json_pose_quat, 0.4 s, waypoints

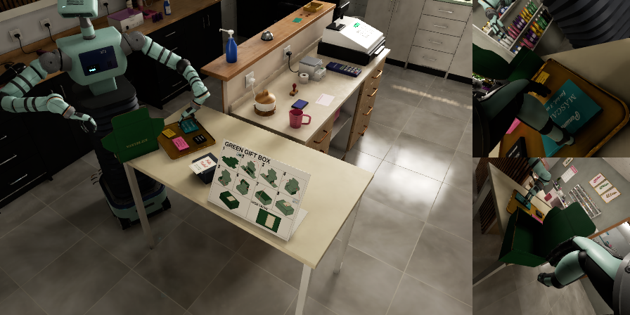R 403 -194 1035, 17 9 -98, 56 81 17, 26, tips 13 20 105, 18 59 105, 3 58 105. L 443 318 890, 0 0 -100, 9 100 0, 81, tips 13 9 103, 17 -89 104, 3 -91 104. Base. Camera 2054 -368 2113, -64 40 -65, 55 84 -2
{"right": {"position": [0.403, -0.194, 1.035], "rotation": [0.068, 0.303, 0.948, 0.069], "gripper": 0.026, "thumb": [0.013, 0.020, 0.105], "index": [0.018, 0.059, 0.105], "middle": [0.003, 0.058, 0.105]}, "left": {"position": [0.443, 0.318, 0.890], "rotation": [0.002, -0.046, -0.999, 0.002], "gripper": 0.081, "thumb": [0.013, 0.009, 0.103], "index": [0.017, -0.089, 0.104], "middle": [0.003, -0.091, 0.104]}, "base": [0.000, 0.000, 0.000]}

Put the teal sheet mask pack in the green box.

{"right": {"position": [0.402, -0.194, 1.036], "rotation": [0.069, 0.296, 0.950, 0.068], "thumb": [0.012, 0.020, 0.105], "index": [0.018, 0.058, 0.105], "middle": [0.004, 0.058, 0.105]}, "left": {"position": [0.442, 0.319, 0.876], "rotation": [0.000, -0.042, -0.999, 0.001], "thumb": [0.013, 0.013, 0.102], "index": [0.017, -0.092, 0.103], "middle": [0.004, -0.093, 0.104]}}
